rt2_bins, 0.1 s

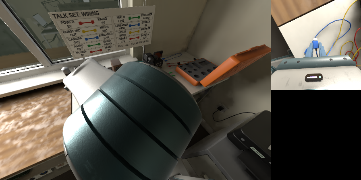R 343 285 85, 5 27 -96, 98 -19 0, 18. Base. Camera -2 125 548, 62 -21 -75, -32 -95 0

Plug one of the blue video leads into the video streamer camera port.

0 126 113 126 126 129 113 255 128 128 128
